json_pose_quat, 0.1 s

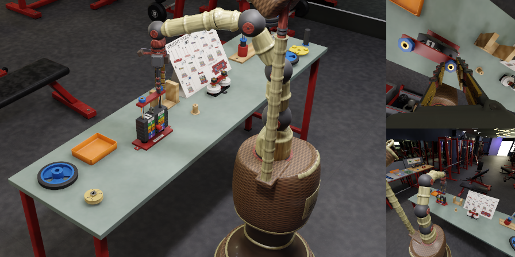R 565 129 251, 0 0 -100, 45 -89 0, 32. Base. Camera -687 1802 1463, 44 -69 -57, -84 -54 1
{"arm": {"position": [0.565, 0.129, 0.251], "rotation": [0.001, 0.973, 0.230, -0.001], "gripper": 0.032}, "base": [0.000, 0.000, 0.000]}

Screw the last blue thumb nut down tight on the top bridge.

{"arm": {"rotation": [0.001, 0.973, 0.231, -0.002], "gripper": 0.042}}
